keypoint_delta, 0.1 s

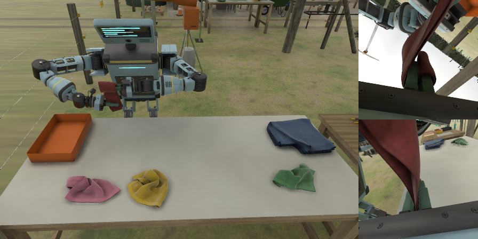R -367 721 1156, 97 20 16, 17 -1 -99, 4. L -380 592 1119, -99 -3 -17, 14 39 -91, 5. Base. Camera 931, 1 58 81, 100 -1 0

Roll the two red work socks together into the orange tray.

R500497500501498496499498504 L500500500499502506501498494 B500500500
